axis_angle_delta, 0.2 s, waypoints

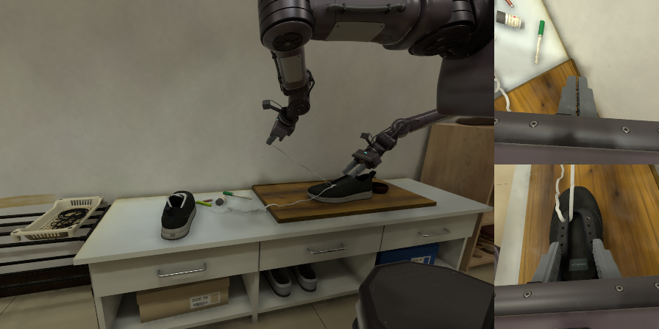R 487 38 530, 1 77 -64, 100 -1 0, 41. L 519 391 671, 69 19 -70, 68 -49 54, 2. Base. Camera -331 704 808, 94 -25 -25, -25 -97 2

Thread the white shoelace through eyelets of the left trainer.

right position: 0.0 -0.1 -0.2; rotation: -0.89 0.43 -0.12 0.4; gripper: 4.0
left position: 0.3 4.2 2.5; rotation: 0.16 -0.42 0.89 1.7; gripper: 0.0
base: 0.0 0.0 0.0
